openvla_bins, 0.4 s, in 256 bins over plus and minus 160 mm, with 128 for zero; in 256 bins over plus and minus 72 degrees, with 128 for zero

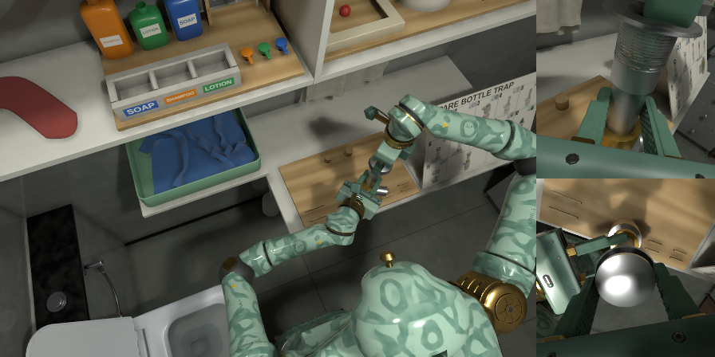R 301 -45 923, 1 41 91, 58 -75 33, 57. L 299 -1 1010, 56 -62 55, 82 52 -25, 31. Base. Camera 1898, -1 -43 -90

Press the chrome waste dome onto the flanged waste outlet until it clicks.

128 125 123 128 129 128 175 128 128 128 128 128 128 164 128 128 128
